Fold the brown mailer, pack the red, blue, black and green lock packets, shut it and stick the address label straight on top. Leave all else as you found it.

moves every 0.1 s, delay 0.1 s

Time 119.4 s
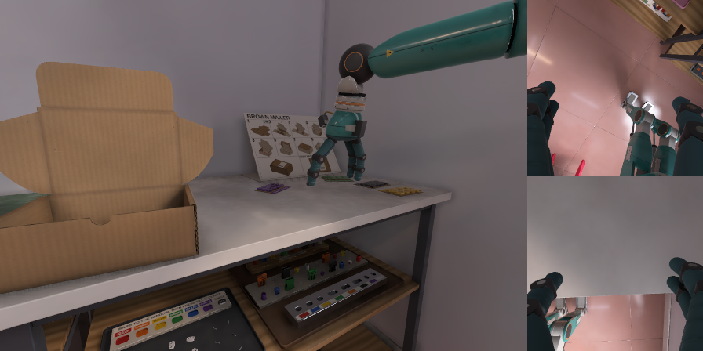C510 R546521378492598518587498549120t500431645i512568647m488568646e604459315 L378507212494600504552499585126t500575645i512426647m488426647e402436138

R555507528501498500500
R554506527501498500500
R546505523500498500500
R536504519
R520503510501499499500
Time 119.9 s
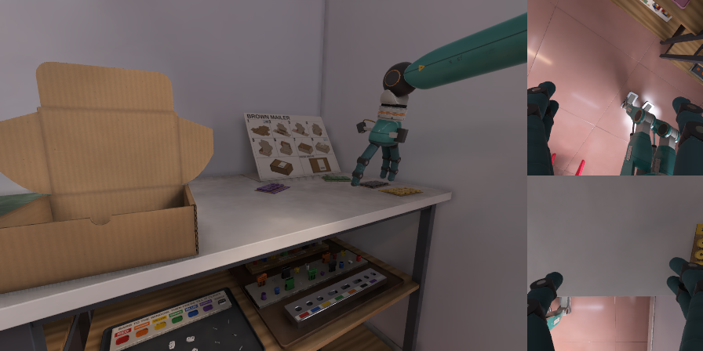C510 R576524392491598518586499552120t500431645i512568647m488568646e607459312 L378507212494600504552499585126t500575645i512426647m488426647e402436138

R506501503
hold
hold
hold
B503497500
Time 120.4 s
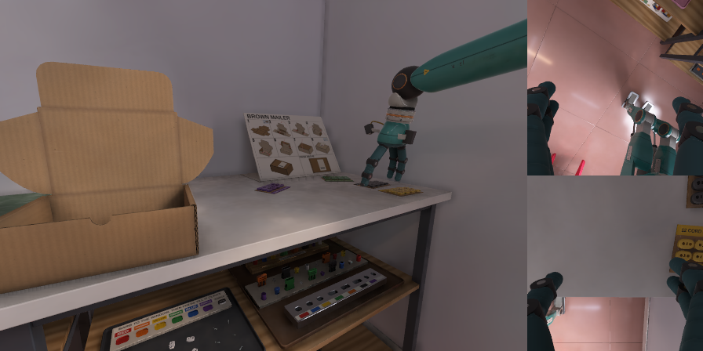C510 R581525395491598519585498553120t500431645i512568647m488568646e607460313 L378507212494600504552500585126t500575645i512426647m488426647e402436138

B508491500
B513484500
B518478500
B523473499
B526470499
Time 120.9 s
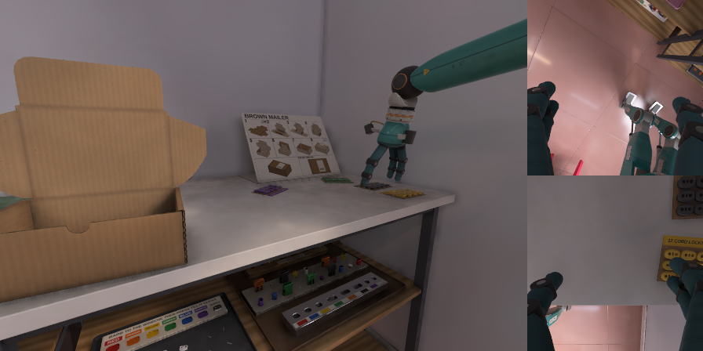C510 R581525395491598519585497552120t500431645i512568647m488568646e607460313 L378508212494600504552499585126t500575645i512426647m488426647e402436139

B528468500
B529466500
B528466499
B527467499
B525471500
